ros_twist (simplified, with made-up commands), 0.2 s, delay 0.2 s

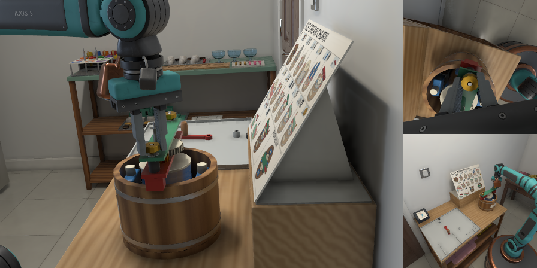R 575 -8 1032, 0 1 -100, -68 -73 0, 26. Camera 930 -628 1284, -37 87 -32, 93 37 -7

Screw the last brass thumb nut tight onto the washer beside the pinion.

twist: {linear: {x: 0.000, y: 0.001, z: 0.000}, angular: {x: 0.00, y: 0.00, z: -2.03}}
gripper: {position: 0.000}
